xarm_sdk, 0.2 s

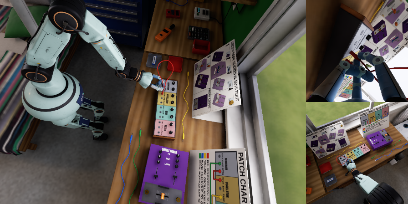R 585 -57 968, 85 -19 -49, 47 -10 87, 18, tips 0 29 102, 10 5 147, -10 6 147. Base. Camera 434 -517 1759, 10 42 -90, 99 -10 6
arm.set_servo_cartesian([584.9, -57.2, 968.0, 119.0, 0.3, 77.7])
arm.set_gripper_position(110)
arm.move_thumb(0.0, 28.5, 102.5)
arm.move_index(10.0, 5.3, 147.3)
arm.move_middle(-10.4, 5.5, 147.1)
base.move(0.0, 0.0, 0.0)

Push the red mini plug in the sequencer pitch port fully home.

arm.set_servo_cartesian([584.6, -57.3, 967.1, 119.1, 0.4, 77.8])
arm.set_gripper_position(13)
arm.move_thumb(0.0, 28.3, 101.9)
arm.move_index(-3.0, -1.2, 141.4)
arm.move_middle(2.6, -1.4, 142.1)
